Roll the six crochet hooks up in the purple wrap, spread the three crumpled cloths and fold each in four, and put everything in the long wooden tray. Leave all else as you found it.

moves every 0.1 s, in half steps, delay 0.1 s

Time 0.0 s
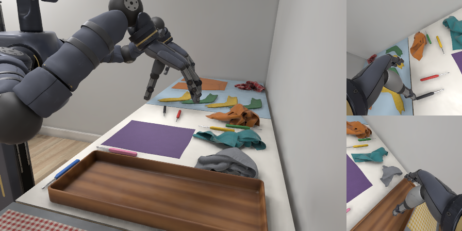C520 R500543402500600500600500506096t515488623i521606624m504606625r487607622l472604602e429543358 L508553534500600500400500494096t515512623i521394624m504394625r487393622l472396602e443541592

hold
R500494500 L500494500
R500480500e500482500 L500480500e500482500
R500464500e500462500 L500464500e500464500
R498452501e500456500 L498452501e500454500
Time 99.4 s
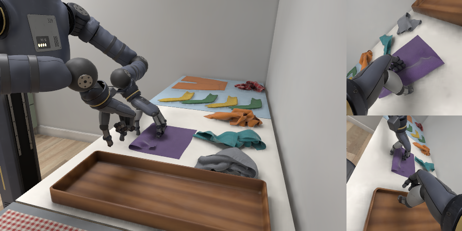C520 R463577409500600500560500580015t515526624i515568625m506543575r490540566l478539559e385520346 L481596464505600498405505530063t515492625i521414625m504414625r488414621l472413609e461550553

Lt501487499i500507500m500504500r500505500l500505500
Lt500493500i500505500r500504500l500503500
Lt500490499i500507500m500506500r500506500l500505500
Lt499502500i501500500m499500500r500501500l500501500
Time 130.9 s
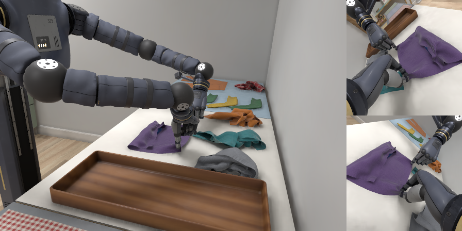C520 R507590437501600503525496597000t515538625i517551625m506545563r490542556l478541551e431532384 L518590477499600497532503595000t515461624i516448626m506455563r490457556l478458551e472530551

R473462503497500488500 L475462509495500489500
R467458506497500488500e475480452 L469460509497500488500
R465462505497500488500r500501500 L469462509497500488500
R465466505497498488500 L467466510495500489500
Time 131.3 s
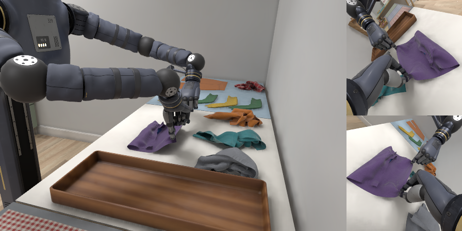C520 R501582437509600501525497597000t515538625i517551625m506545563r490543556l478542551e425528374 L513582479507600495532503595000t515461624i516448626m506455563r490457556l478458551e470527563

R464472507497498488500 L465472511495500489500
R463476510497500488500 L465476511496500486500
R461480511497500488500 L464478512496500486500
R458480510497500488500 L462482512497500488500
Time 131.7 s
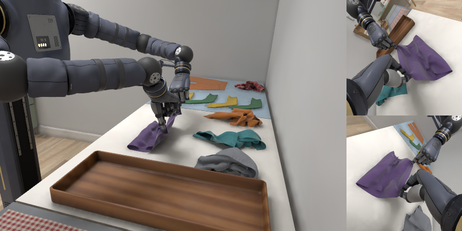C520 R493577439519598499524497597000t515538625i517551625m506545563r490543556l478542551e420526367 L505577481517598491532503595000t515461624i516448626m506455563r490457556l478458551e465525573

R456484510496500486500 L459484511495500489500
R465488509495500489500e482488479 L465488511496502491500
R481496506498500496500 L483494505
hold
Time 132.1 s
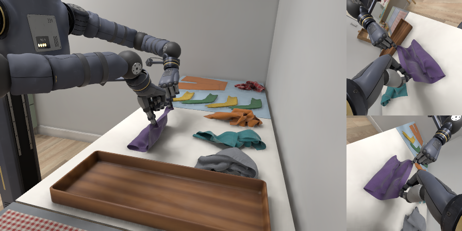C520 R486574441526597496524497597000t515538625i517551625m506545563r490543556l478542551e416525362 L499574483523597489533503594000t515461624i516448626m506455563r490457556l478458551e461523579

R502502499 L502502499500500500500
hold
hold
hold
